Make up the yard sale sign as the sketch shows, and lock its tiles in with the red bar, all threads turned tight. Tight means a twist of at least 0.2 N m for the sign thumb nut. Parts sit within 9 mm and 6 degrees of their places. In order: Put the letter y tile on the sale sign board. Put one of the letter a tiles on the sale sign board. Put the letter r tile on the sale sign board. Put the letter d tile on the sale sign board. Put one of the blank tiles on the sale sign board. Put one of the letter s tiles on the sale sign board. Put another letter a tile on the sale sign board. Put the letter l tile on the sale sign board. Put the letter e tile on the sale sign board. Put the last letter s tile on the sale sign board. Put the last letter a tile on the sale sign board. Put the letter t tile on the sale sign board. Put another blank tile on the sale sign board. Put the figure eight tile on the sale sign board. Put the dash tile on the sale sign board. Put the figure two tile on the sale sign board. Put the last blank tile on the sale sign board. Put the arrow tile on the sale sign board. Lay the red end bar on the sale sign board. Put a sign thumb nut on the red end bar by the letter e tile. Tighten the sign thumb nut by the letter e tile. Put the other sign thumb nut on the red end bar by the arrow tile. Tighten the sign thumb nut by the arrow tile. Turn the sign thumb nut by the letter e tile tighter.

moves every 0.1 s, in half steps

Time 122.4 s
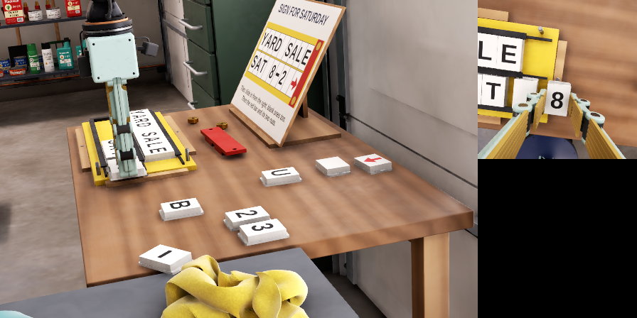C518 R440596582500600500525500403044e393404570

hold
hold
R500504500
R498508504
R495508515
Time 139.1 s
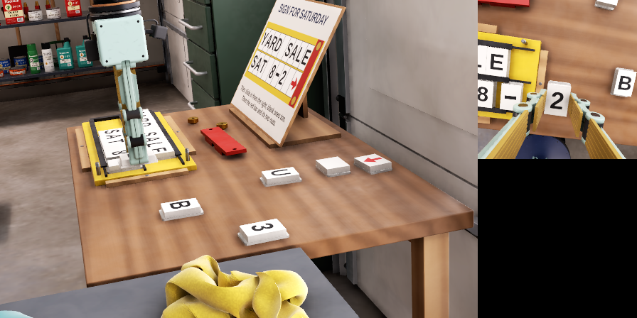C518 R445588576502600498525498403044e390400563

R455518549
R471534530
R486542514
R497534505
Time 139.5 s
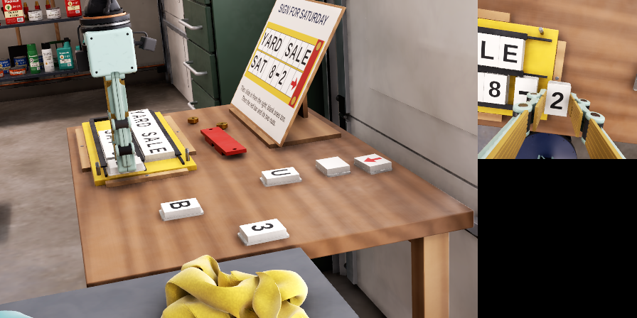C518 R440594582500600499525499403044e391402569

R502520499
R502506499
hold
hold
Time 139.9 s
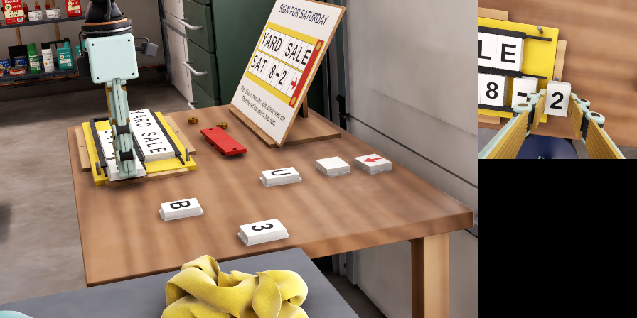C518 R440596582500600500525500403044e393404569

R500506503
R500510506
R496508517
R492504531
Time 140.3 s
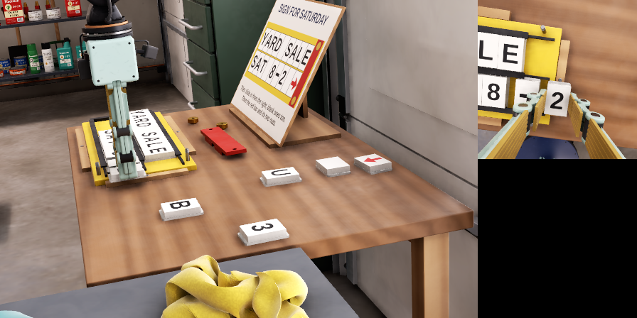C518 R439597584500600500525500403044e393405571

R488504547
R486504557
R484504555
R486504549
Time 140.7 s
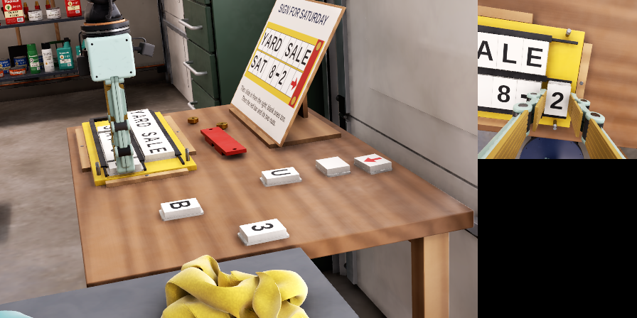C518 R436598595500600499525499403044e391405579

R492504531
hold
hold
hold
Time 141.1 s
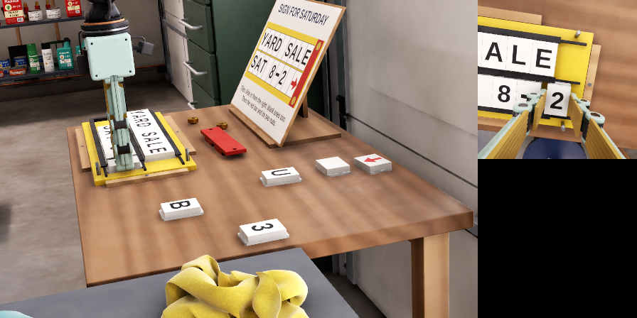C518 R436598598500600500525500403044e391406581

R499504498500500500510
R499504498500500500508
hold
hold
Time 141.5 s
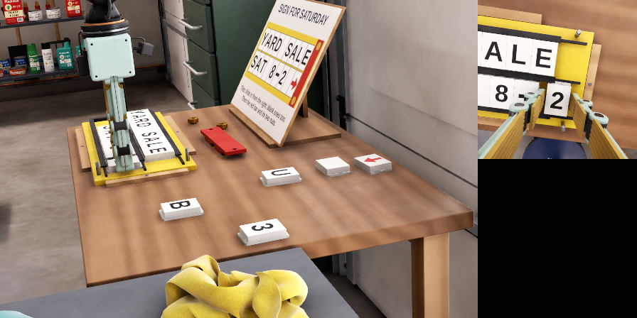C518 R436598598500600500525500403052e391406581

R502492499
R502474499
R513460497500494500500
R533456493500486500500
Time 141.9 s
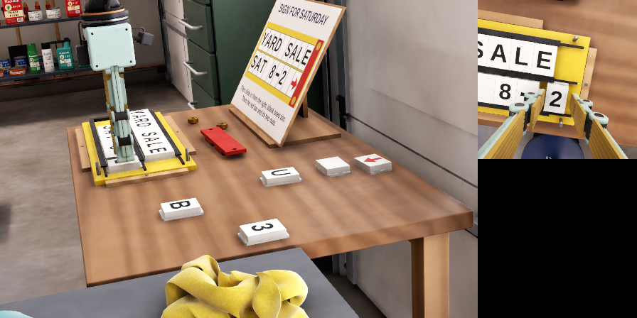C518 R437592597500600500528500404052e388403579

R563466488500474500500
R589484484500462500500
R607500480500454500500
R611504479500452500500
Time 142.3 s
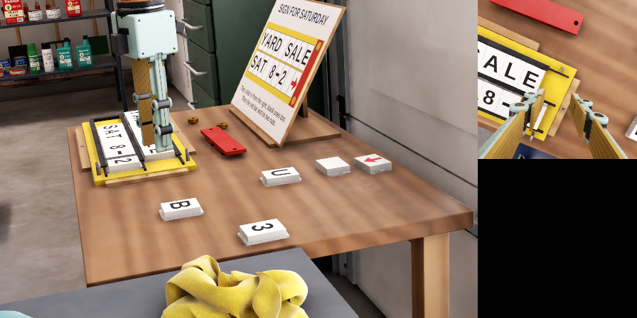C518 R457589594499600500555501416052e393405575

R611502479499452498500
R611502479499452496500
R610502478499452496500
R610500478500452494500
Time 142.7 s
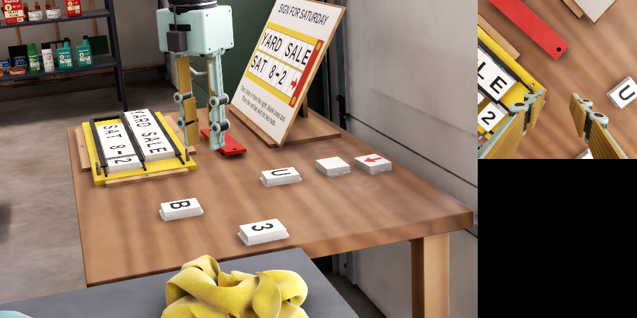C518 R480589589498600500581501441052e404415571

R611502479500452494500
R611502479500452494500
R611504479500452494500
R609502480500452494500
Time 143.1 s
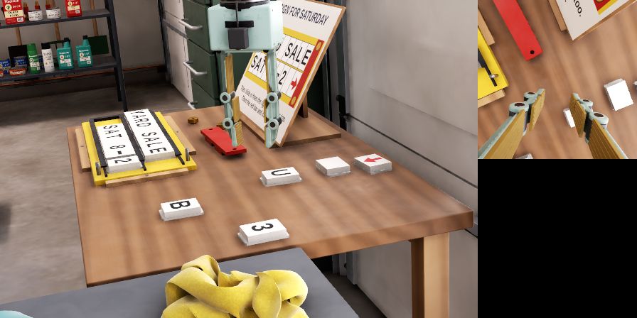C518 R504589584498600500597502474052e414428567

R611502479500452494500
R611502479500452494500
R607504480500454494500
R598504482500458494500
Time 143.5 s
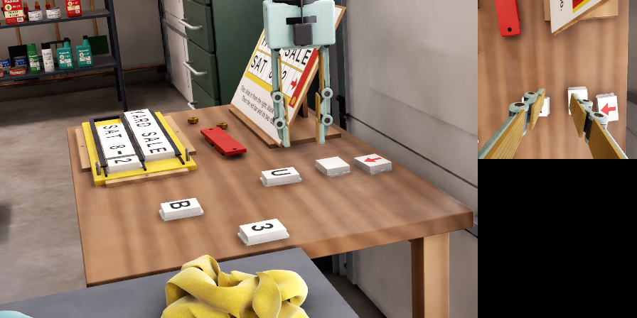C518 R527589579498600500600502509052e425444563

R579512485500468494500
R555528490500478494500
R531538497499486493500
R513534500
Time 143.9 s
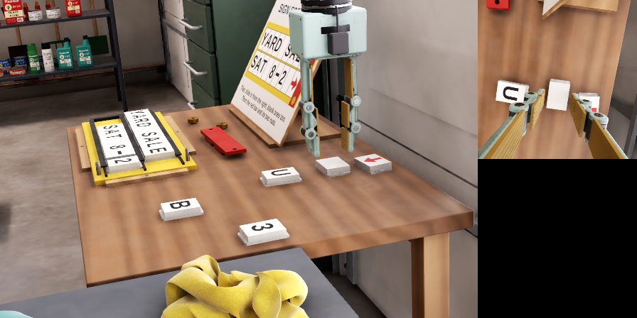C518 R537594577499600500597501525052e432458562

R503520500
R500508500
hold
hold
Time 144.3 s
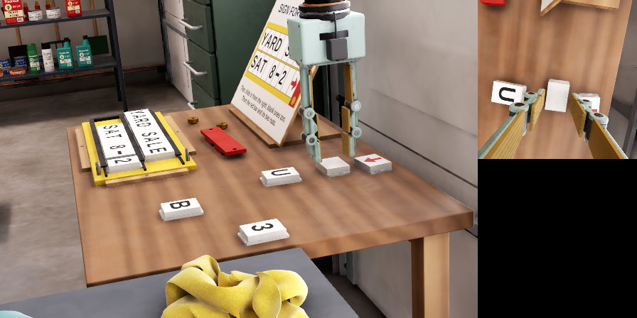C518 R537596577501600500597499524052e432458562

R500500500500500500500
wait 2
R498512501
R498522501500502500500
R500526500
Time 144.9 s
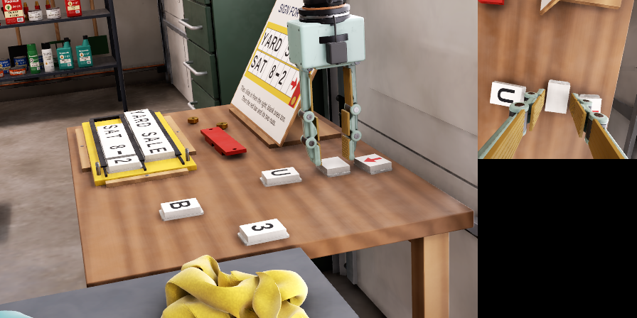C518 R537598578500600500597500524052e433459562

R500518500
R500510500
R500504500
hold
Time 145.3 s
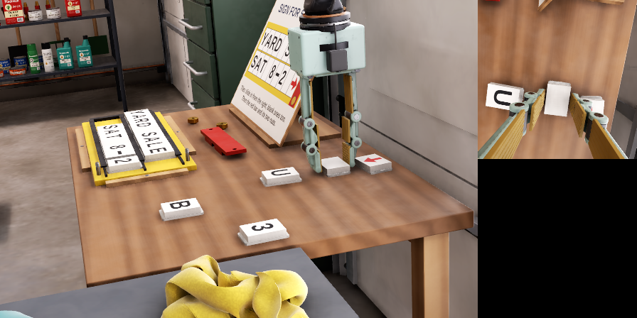C518 R537601577500600500597500524052e433461562

hold
R500500500500500500482
hold
hold
hold
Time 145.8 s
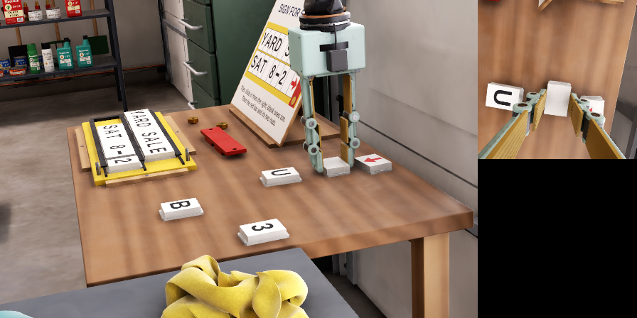C518 R537601577500600500597500524044e433461562

hold
hold
R500490500
R500474500
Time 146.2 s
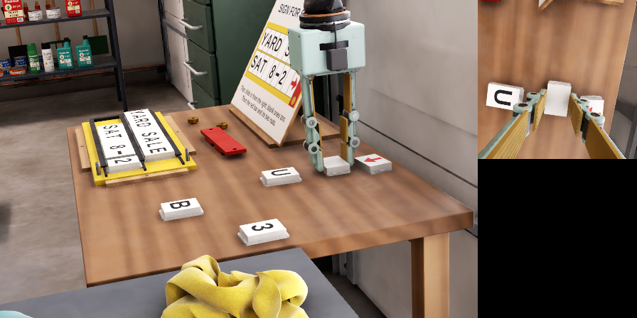C518 R537599577500600500597500524044e433460562

R487458500500506500500
R463452503500516500500
R432452503500530500500
R403460504500544503500
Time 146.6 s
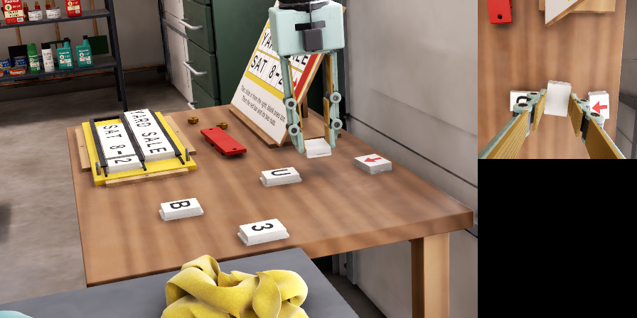C518 R527590578503600500600497507044e427447562

R385474504501552504500
R380488505500554506500
R382496503500554506500
R382502503499554508500
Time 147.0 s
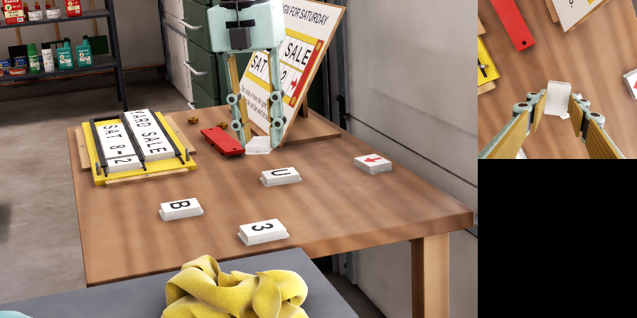C518 R501588579503600500594497467044e414426563

R382500503501552507500
R382500503501552507500
R382498503501554507500
R382500503501554507500
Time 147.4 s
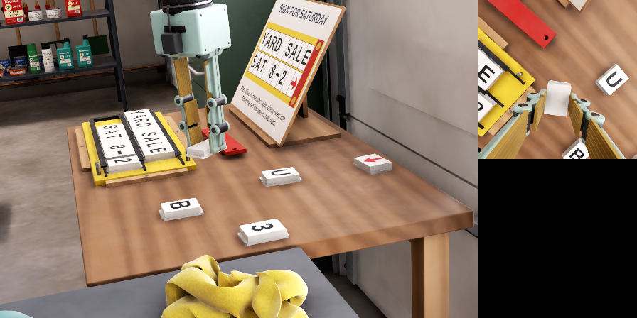C518 R476588580503600500573498432044e402412565

R382500503500554506500
R382500503500554506500
R388500504500552506500
R398502503501546507500
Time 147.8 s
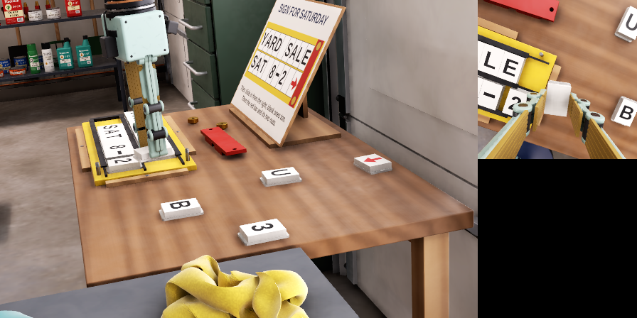C518 R451588581503600500541499409044e391402567

R418510502501538507500
R443526501500526506500
R470538502500514506500
R490540501
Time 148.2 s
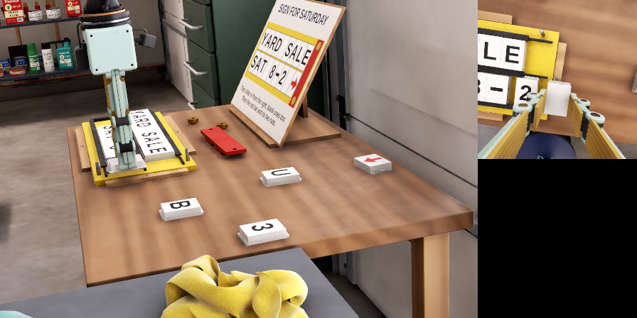C518 R440593582500600500525499403044e390401569

R499528498
R500514500
hold
hold
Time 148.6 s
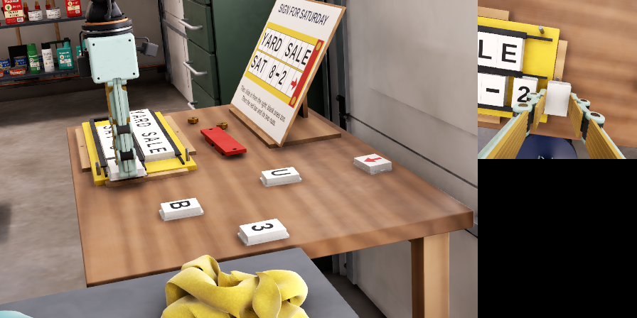C518 R440596582500600500526500403044e393404569

hold
R500504500500502500500
R498508504
R496508517
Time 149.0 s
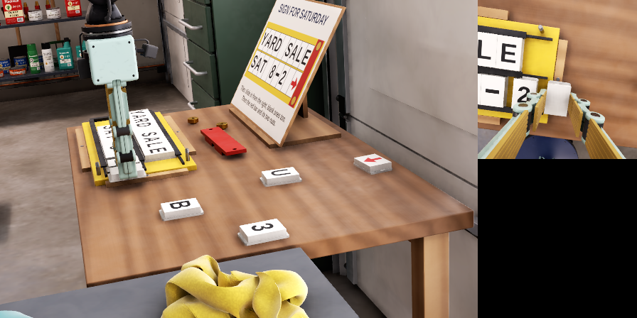C518 R439597582500600500525500403044e393404570

R493504529
R489504546
R486504557
R484504558
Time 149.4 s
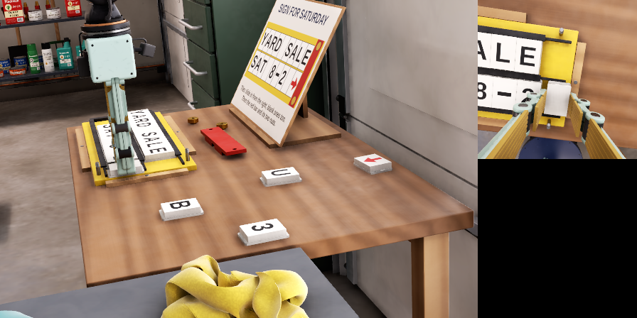C518 R437598593500600499525499403044e392405576

R486502549
R491502529
hold
R500502500
